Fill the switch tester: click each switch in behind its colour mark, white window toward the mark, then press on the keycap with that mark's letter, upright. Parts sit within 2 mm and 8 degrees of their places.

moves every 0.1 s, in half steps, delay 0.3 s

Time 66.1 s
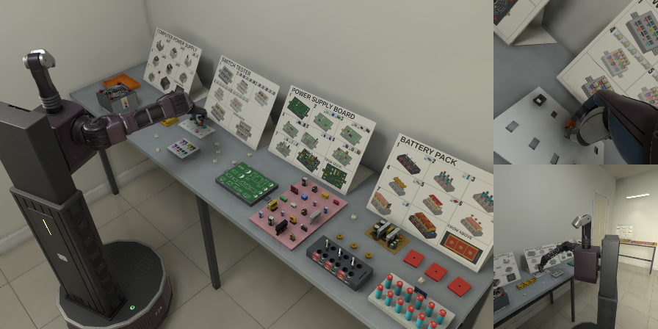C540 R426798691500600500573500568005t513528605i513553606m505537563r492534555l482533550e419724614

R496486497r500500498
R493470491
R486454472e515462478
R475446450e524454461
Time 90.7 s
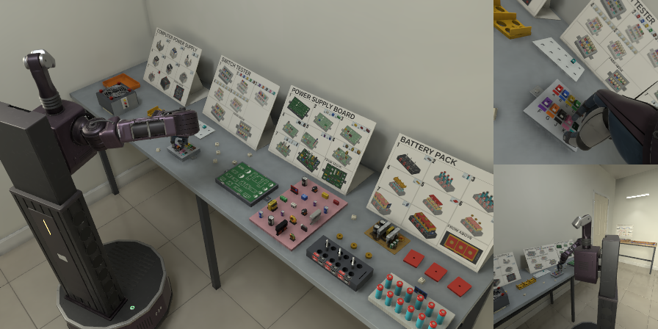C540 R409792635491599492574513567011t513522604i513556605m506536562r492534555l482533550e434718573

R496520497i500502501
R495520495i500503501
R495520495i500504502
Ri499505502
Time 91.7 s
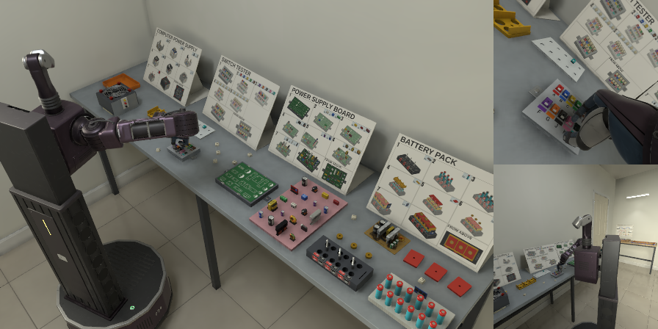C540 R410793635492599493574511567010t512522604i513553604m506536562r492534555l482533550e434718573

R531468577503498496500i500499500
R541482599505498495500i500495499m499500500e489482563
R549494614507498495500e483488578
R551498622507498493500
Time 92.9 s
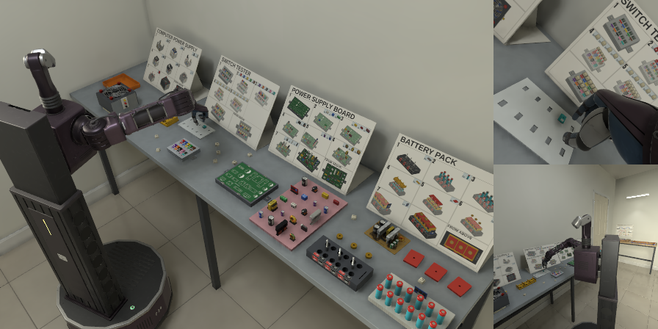C540 R430789682499600499572502569013t512521604i513558605m505536562r492534555l482533550e424717606

hold
hold
R498504500
R498510500
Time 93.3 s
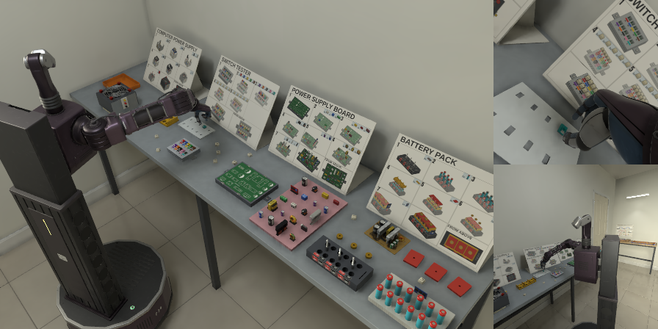C540 R431791685500600499572501569013t512521604i513558605m505536562r492534555l482533550e423718607

R498518500
R498524500502502498500
R498524500
R496520499
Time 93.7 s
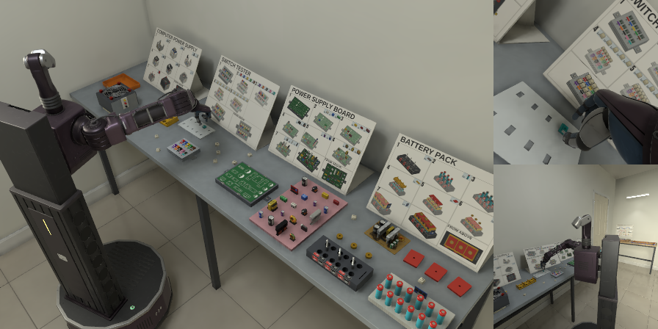C540 R431792685500600499572501569013t512521604i513558605m505536562r492534555l482533550e423719607

R498512500500500500500
Rt500505500i500494500
R498502498
Ri500494500
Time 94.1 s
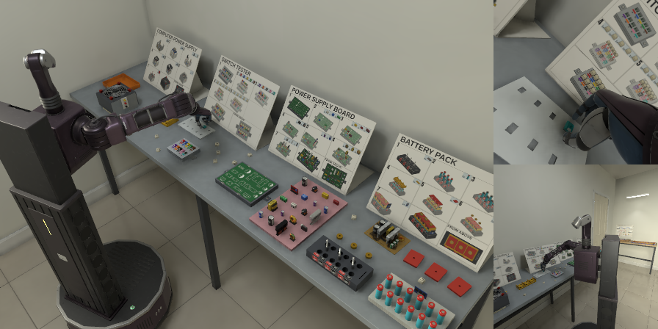C540 R431797685500600500573500569013t512521604i513558605m505536562r492534555l482533550e423722608

Rt500504500i500494500
Rt500504500i501494500
Rt500501499i500497499
R498496500t501503499i501496498m500500499r500500499l501500499
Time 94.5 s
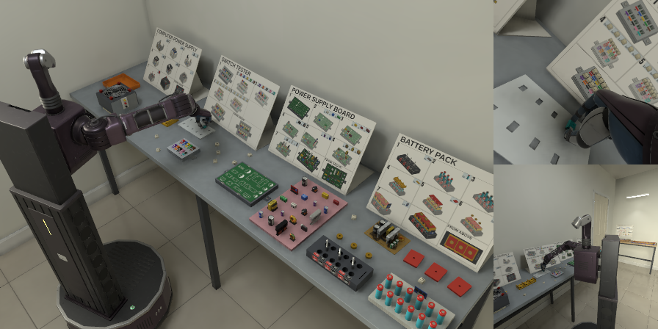C540 R431798685500600500573500569006t512526605i513553606m505536562r492534555l482533550e423723608

R496486497m500500498r500500498l501501498
R495470491i500498499
R488452468m500500498e517464468
R480444443e526458445
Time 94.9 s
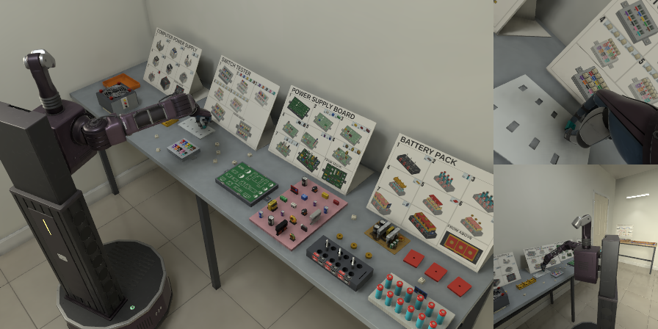C540 R431798685500600500573500569005t512525605i513550606m505536562r492534555l482533550e423723608

R470458411e533468424
R463480390e535490408
R459494377e535510394
R457498373e527520395
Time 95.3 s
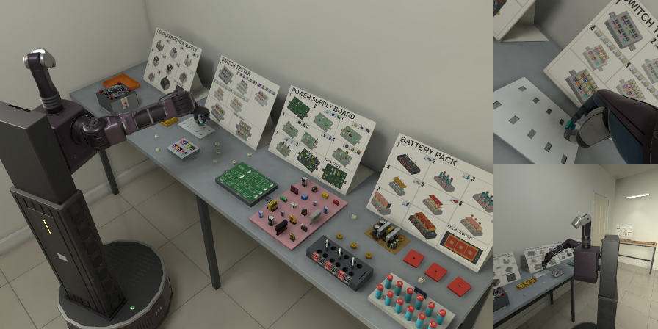C540 R430790679500600500573499569005t513526605i513550605m505536560r492534554l483534548e426717603

R457498373e519516396
R459502377e512514399
R464506398e506514418
R472512423
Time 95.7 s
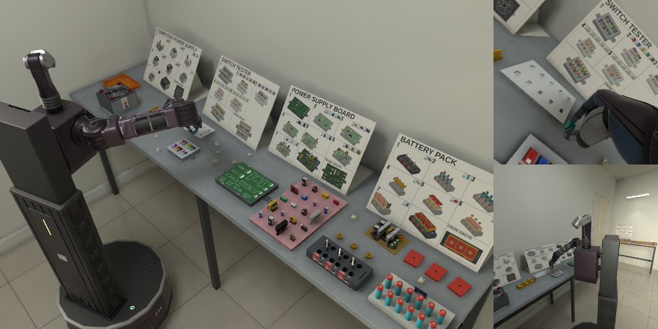C540 R422788654501600501573499569005t513526605i513550605m505536560r492534553l483534548e433718578

R482520455
R491524479
R495518493
hold
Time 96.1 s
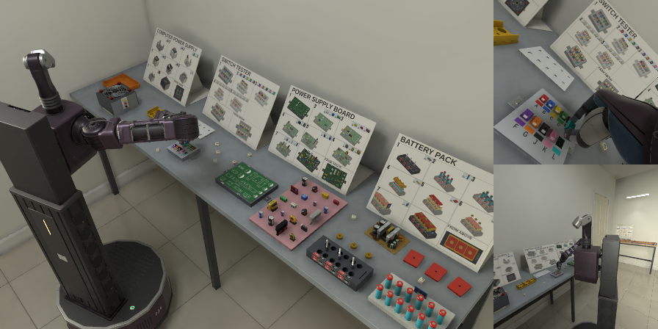C540 R416789635500600501573499569005t513526605i513550605m505536560r492534553l483534548e434721566

R498500500
hold
hold
R500502502
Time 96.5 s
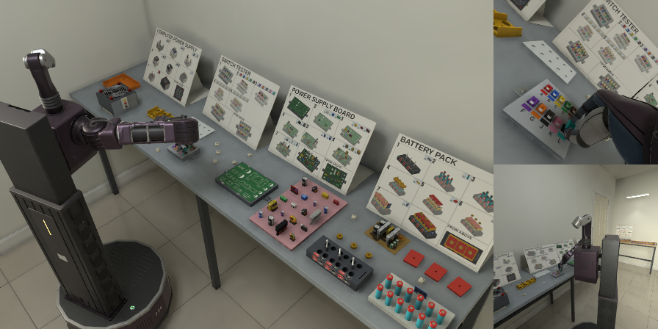C540 R415792634500600500573500569005t513526605i513550605m505536560r492534553l483534548e434722566

R500506502
R500510502500498500500
R498514500
R498514500
R498510500
R498506500
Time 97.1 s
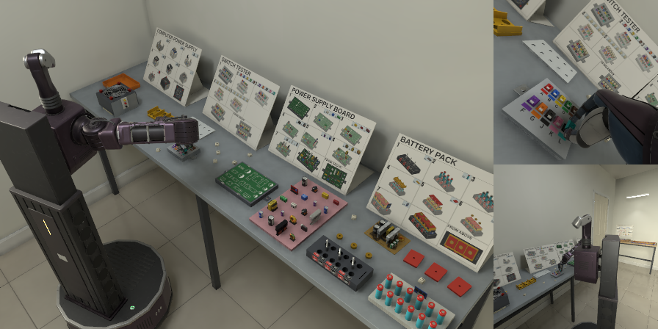C540 R415793634500600500572500569005t513526605i513550605m505536560r492534553l483534548e434722566

Rt499503499r500500499l500500499
Rt500501500i500499500l500500499
Rt500499500i500501500r500500501l500500501
Rt501496500i500503500r500500501l500500501
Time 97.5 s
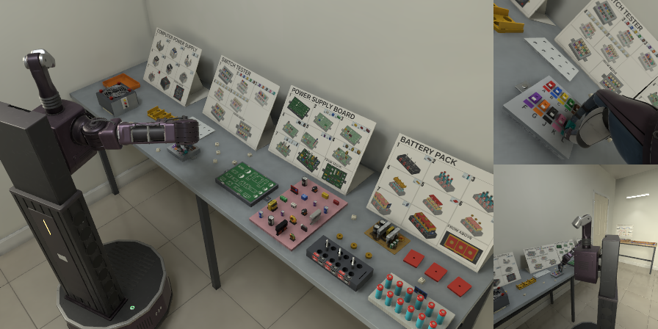C540 R415795634500600500572500569005t513526605i513550605m505536560r492534553l483534548e434723566

hold
Rt500498500
Ri500503500m500500501
Rm500500502r500500501l500500501
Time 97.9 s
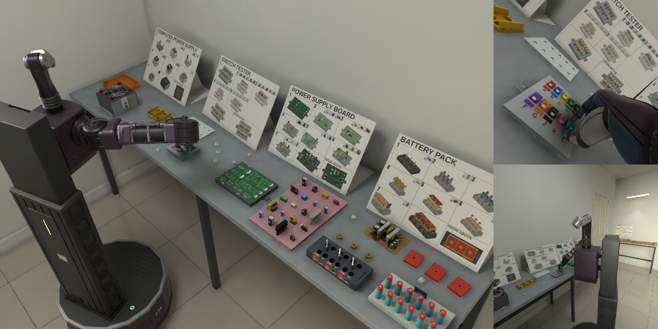C540 R415795634500600500572500569007t513525605i513552605m505536560r492534554l482533548e434723566

R500496502
R500492502r500500501
R498488502m500500501l500499501
R496482499
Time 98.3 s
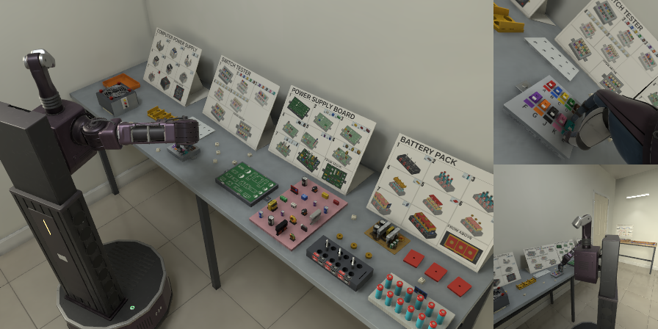C540 R415795634500600500572500569011t513523605i513555605m505536561r492534554l482533549e434723566

R496476497498500502500r500500501
R491480493493500507500
R487488490488500512500
R486494488486500514500
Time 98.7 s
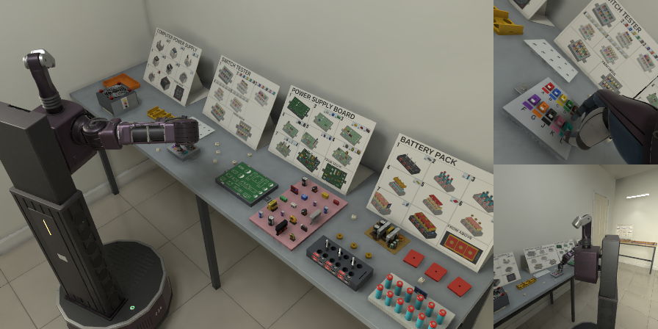C540 R415793634500600500572500569011t513523605i513556605m505536562r492534555l482533550e434722566

R489496490488500510500
hold
R496500497498500502500
hold
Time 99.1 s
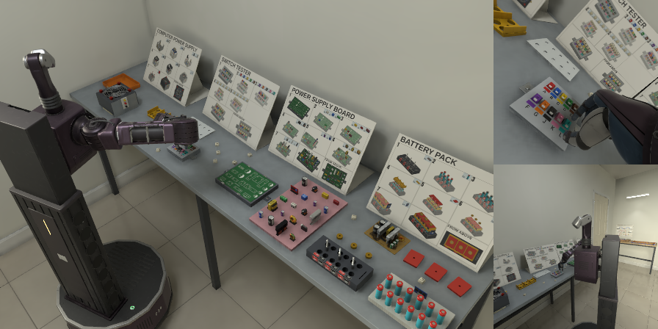C540 R413790632493600494572509569011t513523605i513556605m505536562r492534556l482533550e434721564

hold
R498502502
R500506502
R500512502
R498516500
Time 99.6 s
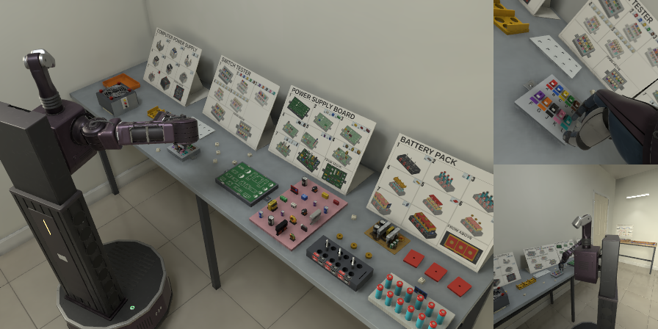C540 R413790631491599491572513569011t513523605i513556605m505536562r492534556l482533550e434720564

R498518500
R498520500i499501500
R496522497
R496520497
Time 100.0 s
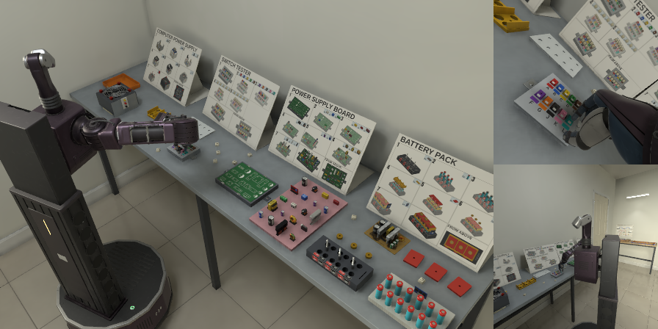C540 R413792631491599491572512569011t513523605i513555605m505536562r492534556l482533550e434721565

R495520495i499504502
Ri499505502
hold
Ri499506502
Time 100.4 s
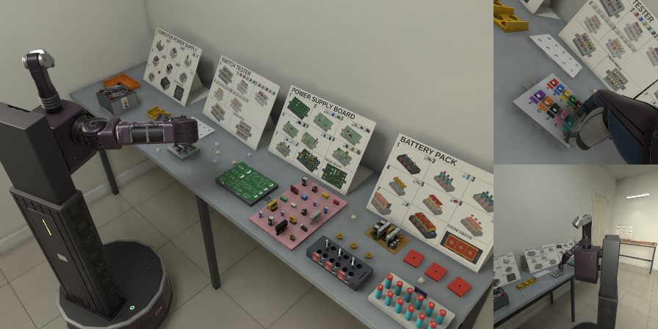C540 R413793632492599493572511569009t513523605i513553604m505536562r492534556l482533550e434721565

Ri499507502
R499514496t500497500i499511502
R503500496495502503500i499512502e498490498
R520486501498510502500i499512502
R546472506500522498500i499513502
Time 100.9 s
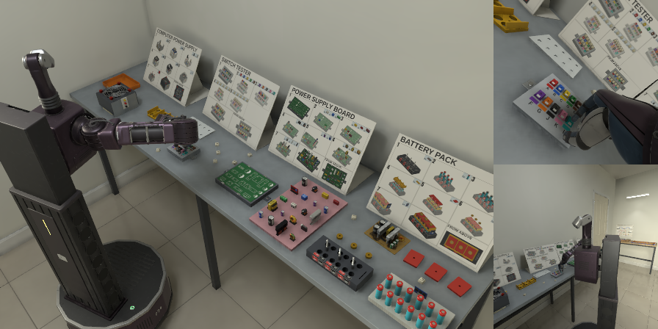C540 R413793632492599493572510569010t513523605i513553604m505536562r492534556l482533550e434722565

R571470510503534494500i500499500
R597480514505546491500i501494499
R613492516506552487500i500493499
R615498518506552487500
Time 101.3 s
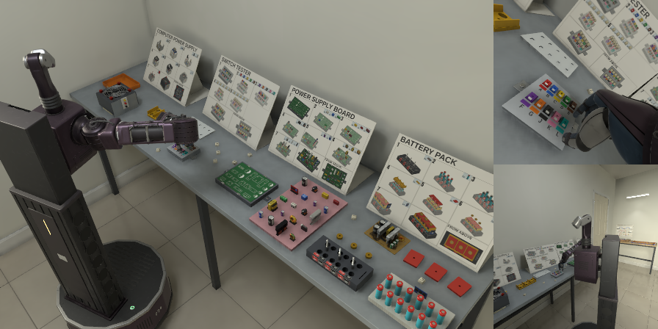C540 R419790632491599493578511562019t513520605i512566606m505536562r492534556l482533550e434719563

R603504517506546487500e500498530
R581514511504538488500
R551522507501526492500
R526524504
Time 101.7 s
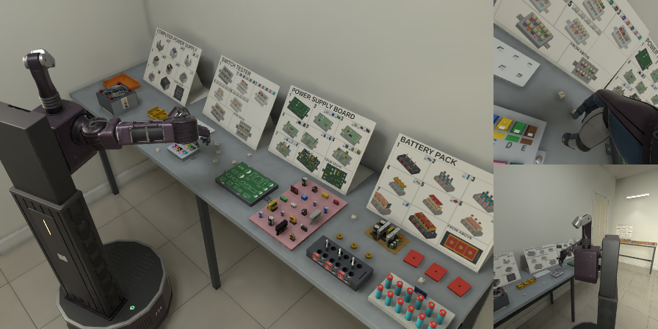C540 R441788635497600499594503533016t513520605i513559605m505536562r492534556l482533550e434719566

R508520503501504496500
R500512500
hold
hold
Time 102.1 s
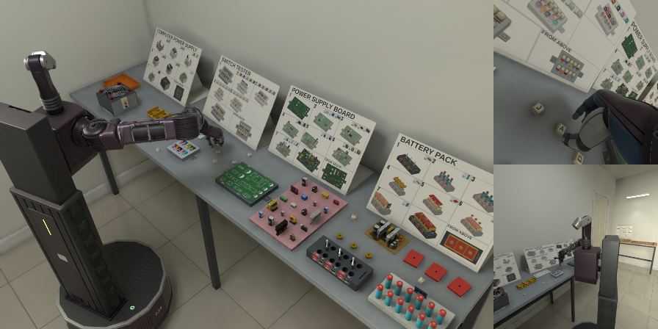C540 R450792637501600500598499518016t513520605i512559605m505536562r492534556l482533550e434721571

hold
R498504500
R498510500
R498518500
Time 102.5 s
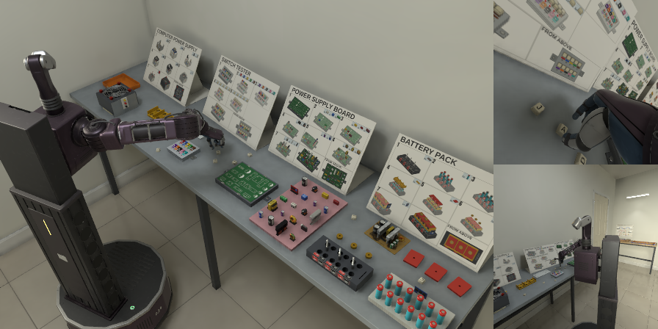C540 R450794637502600500598498518016t513520605i512559605m505536562r492534556l482533550e434721571

R498524500
R498524502
R498520500
R498512502
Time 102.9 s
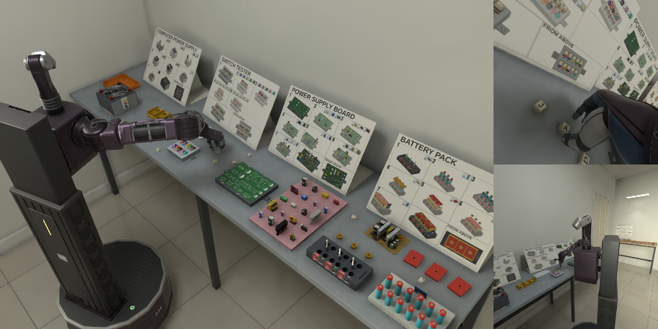C540 R450796637502600500598498518016t513520605i512559605m505536562r492534556l482533550e434722571

R498508500t500506500i500494500
Rt500510500
Rt500505500i501494500
Rt500505500i501494500
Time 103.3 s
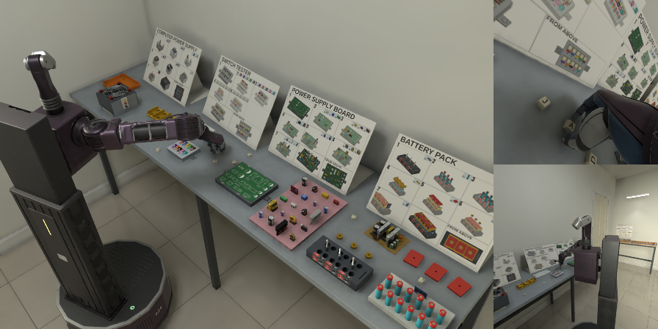C540 R450800637502600500598498518014t513521605i512558606m505536562r492534556l482533550e434723573

Rt500502499i500496499r500500499
Rm500500499l500500499
R498496500i500498499m500500498r500500498
R494482501500498500500l500501498
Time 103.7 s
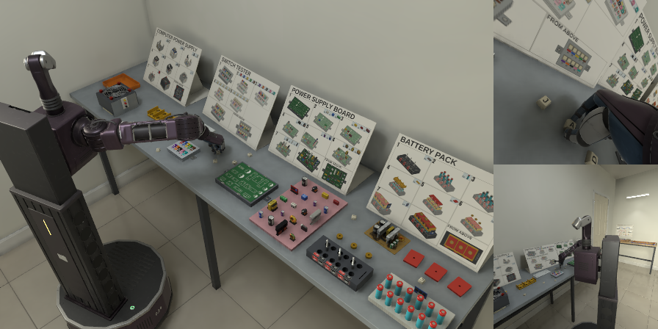C540 R450800637502600500598498518005t513527605i513552606m505536562r492534556l482533550e434723573

R487466504500496500500
R466446515500486500500
R440436528500476500500e498472502
R407448543500462500500
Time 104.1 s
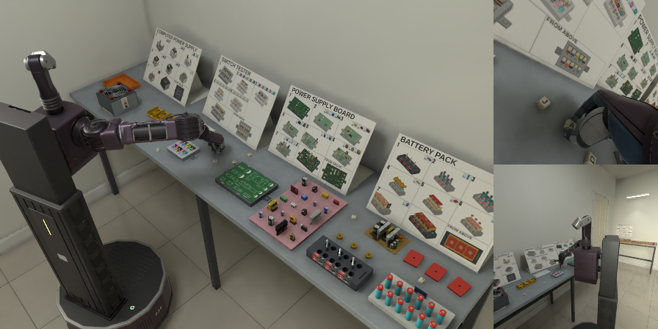C540 R450798637502600500598498519005t513526604i513552605m505537561r492534554l482533549e434723573

R386472552500454500500
R375490557500450500500
R375498557500450502500e491490565
R392500547500456502500
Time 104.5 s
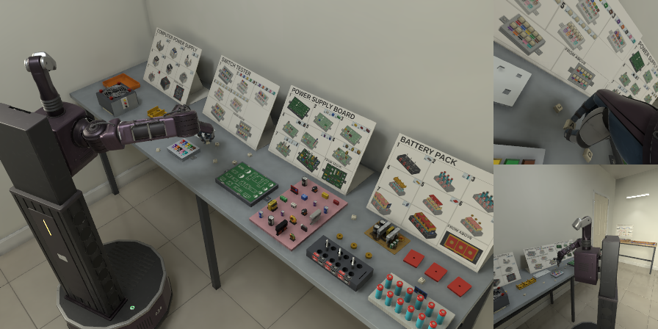C540 R437788643502600501593498537005t513526604i513552605m505536560r492534554l482533548e433719573

R418500537500466500500
R449508521500480500500
R474512511500490500500
hold
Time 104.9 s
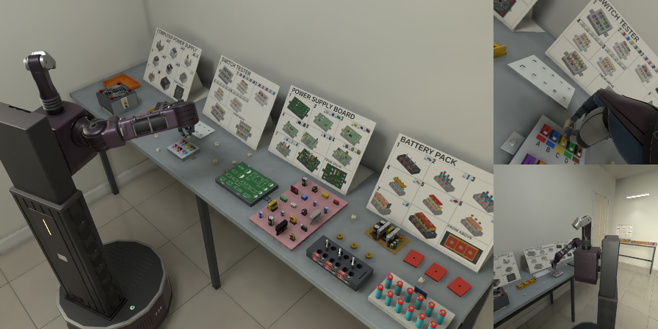C540 R413788654502600501576498565005t513526604i513552605m505536560r492534554l482533548e431717587

hold
hold
R498502500
R498506500
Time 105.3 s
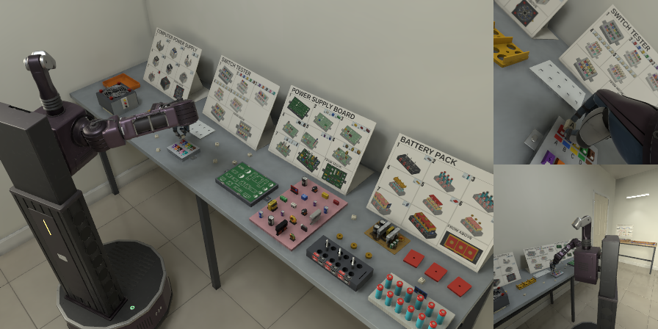C540 R410789655502600501573498569005t513526604i513552605m505536560r492534554l482533548e431718589

R498512500
R498516500502502500500
R498516500
R496512499
R498508500
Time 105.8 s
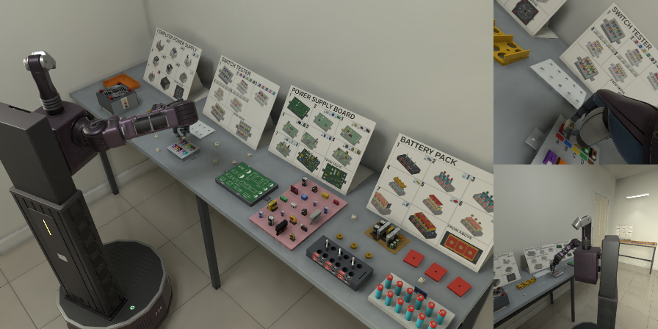C540 R410791655502600501573498568005t513526604i513552605m505536560r492534554l482533548e431719590

R498504500i500499500
Rt500501500
Rt500499500i500501500
Rt500496500i500503500
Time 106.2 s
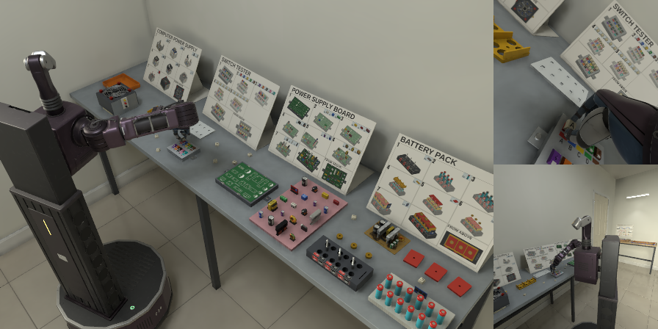C540 R410793655502600502573498568005t513526604i513552605m505536560r492534554l482533548e431721590

hold
hold
R498498500m500500501r500500501l500500501
hold
Rt500499500i499502500m500500502
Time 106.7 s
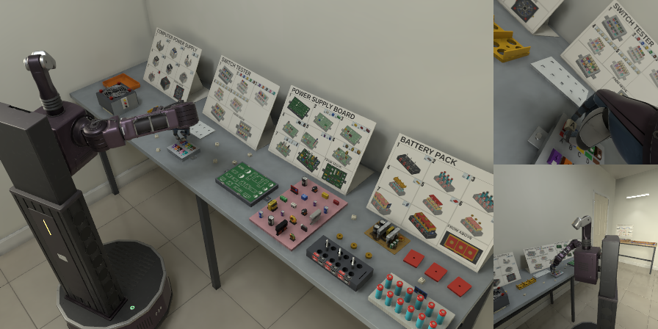C540 R410794655501600502573498568011t512523604i513555606m505536561r492534554l482533549e431721590

R498498500i500502500r500500501l501499501
R498496500i500501500
R498492500
R498488500
R498482500498500502500e501484496
R496476497e501480494
R491480495493500509500e501482492
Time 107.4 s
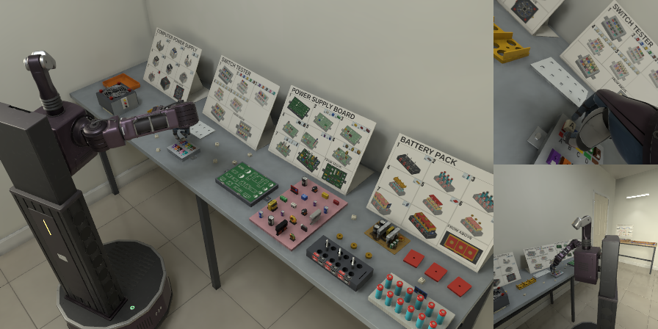C540 R410793655501600502573498568012t512522604i513557606m505536562r492534555l482533550e431720590

R485488490486500514500e501486494
R485496490486500516500e501486496
R489498490488500512500e501490496
R493500495493500507500
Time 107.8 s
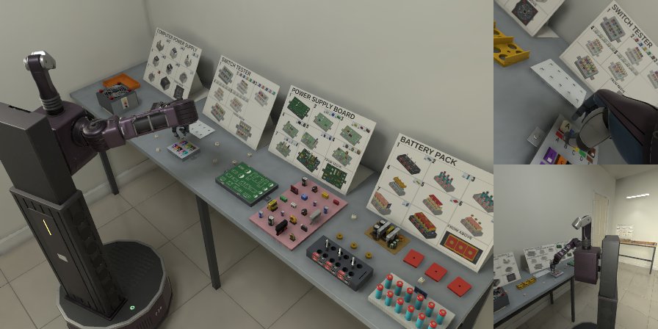C540 R409789654496600497573505568012t512522604i513557606m505536562r492534555l483533550e431717589

hold
hold
R498498500
hold
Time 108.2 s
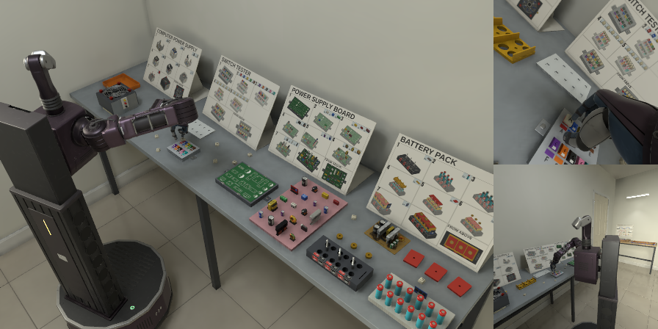C540 R407789653490599491573513567012t512522604i513557606m505536562r492534555l483533550e431716589

hold
R498502500
R500504500
R500510500
R498516500
R498520500
R496520499
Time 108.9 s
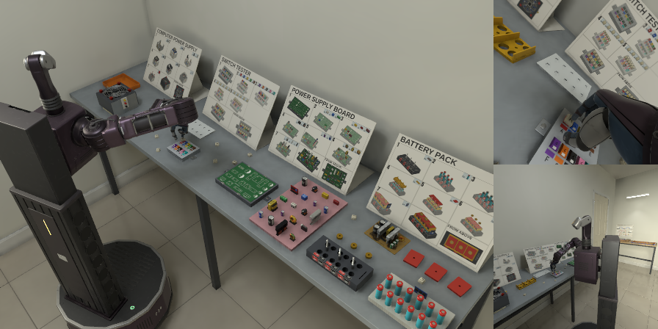C540 R407789653490599491573513567012t512522604i513557606m505536562r492534555l483533550e431716589

R496522497
R496522497i499502500
hold
Ri499504501
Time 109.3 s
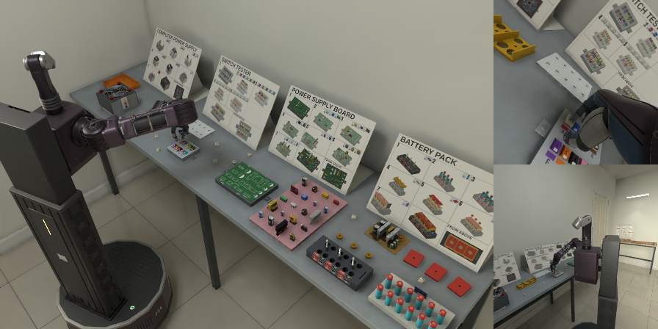C540 R408791653491599493573512567011t512522604i513555605m505536562r492534555l483533550e431717589

hold
Ri499505502
Ri499506502
R495512495t500498500i499509502
R492502499496502501500
R479490507498508500500i500509502
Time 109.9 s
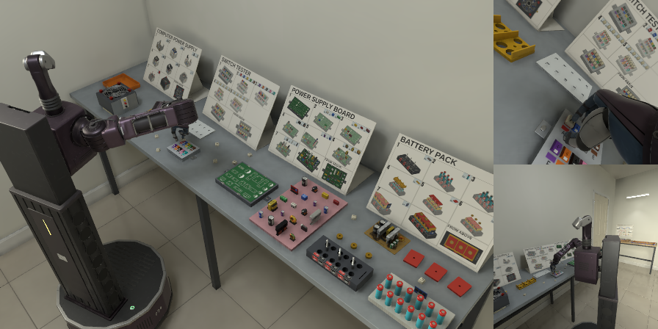C540 R408791653491599493573511567011t512522604i513554604m505536562r492534555l483533550e431718590

R458482522500516498500i500509502e481484552
R434482541503526494500i500503501e458468595
R412488554505538491500i500496499e426456635
R400494563506544489500i500494499e396454653
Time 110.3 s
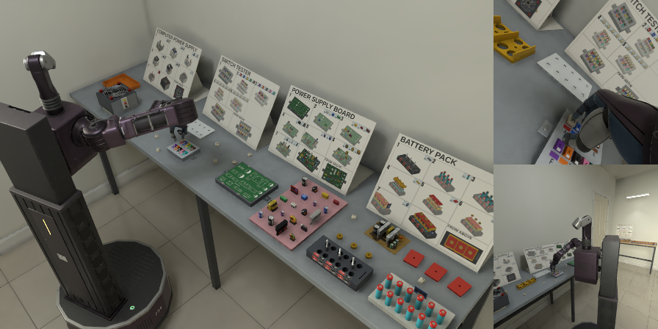C540 R404790655491599493576511563017t512520604i512564606m505536562r492534555l483533550e429716594

R396498564506546487500e368450649
R407504558506542487500e366462622
R427514544503532490500e387484587
R452520528503520494500e419500555
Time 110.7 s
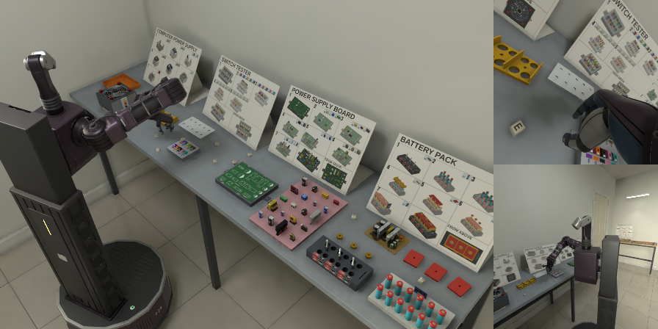C540 R389788665496600498590505544016t512520604i513560606m505536562r492534555l483533550e417710614

R476526513502510498500e455508530
R491520505500504498500e478508515
Re491506507
hold
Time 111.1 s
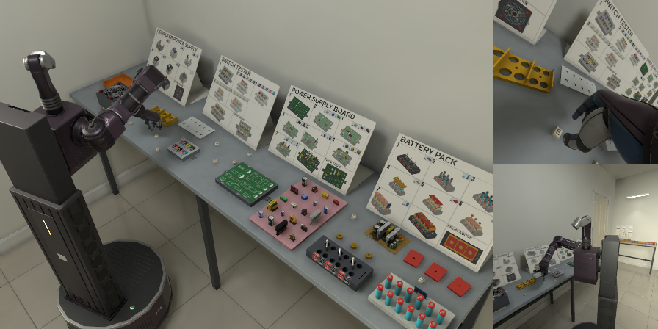C540 R376791673502600500597498526015t512520604i513559606m505536562r492534555l483533550e395706633

R498500498
hold
hold
R496504497
R496510497
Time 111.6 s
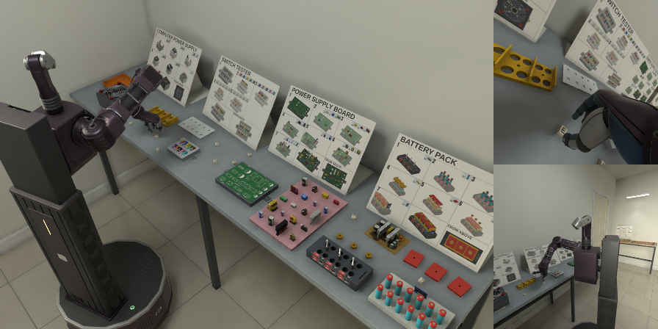C540 R376793673502600500597498525015t512520604i513559606m505536562r492534555l483533550e392707635

R496518497
R498524500
R498526500
R498522500
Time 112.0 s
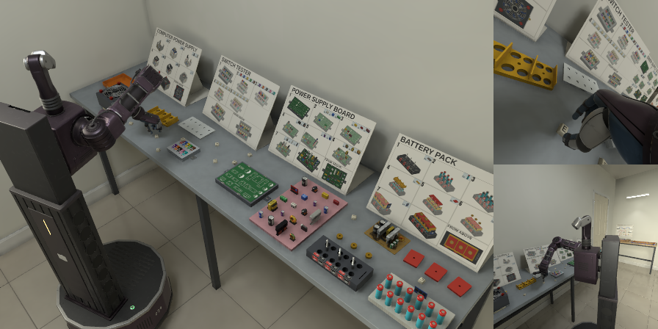C540 R376795673502600500597498525015t512520604i513559606m505536562r492534555l483533550e392708635

R498514498
R498508498t500505501i500494500
Rt500510501
Rt500507500i500494500
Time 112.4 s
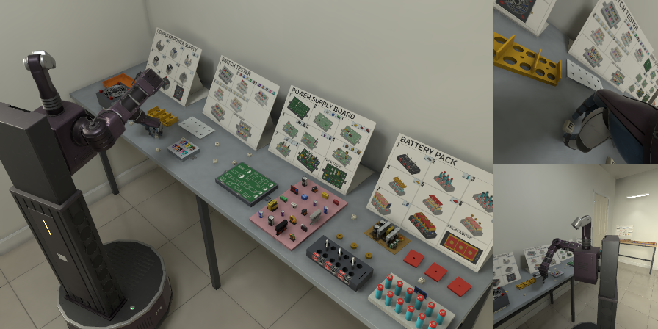C540 R376800673502600500597498525015t512520604i513559606m505536562r492534555l483533550e392712636

Rt501507500i501493500
Rt501503499i501495499m500500499
Rr500500499l500500499
R498498500i500497499m500500498
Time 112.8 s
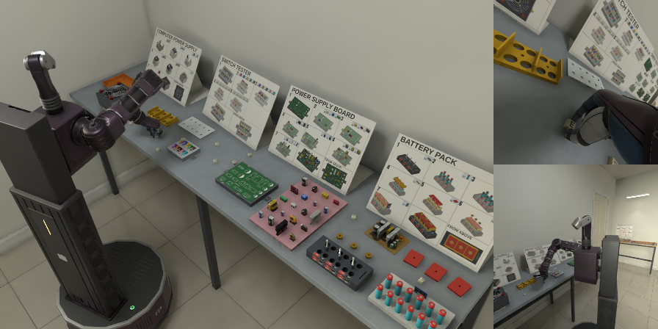C540 R376800673502600500597498525005t512527605i513553606m505536562r492534555l483533550e392712636

R500486498t500503499i500498499r500501498
R507468493500496500500l500501499
R527446480500490500500e533448468
R551434465502484500500e554432447
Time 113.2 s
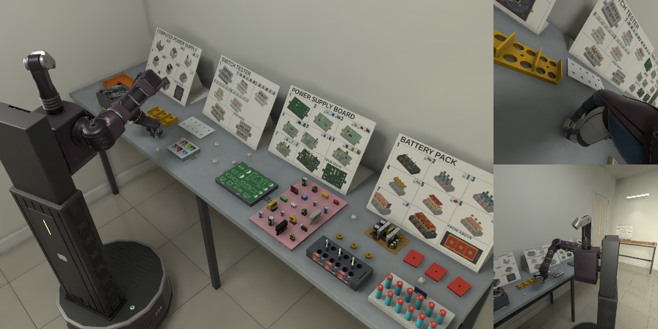C540 R376799673502600500597498525005t513527605i513552606m505537561r492534554l482533549e392711636

R583448445500476500500e577438424
R601472431500470500500e592456404
R612490423500466500500e606480382
R612496421500464500500e620514351
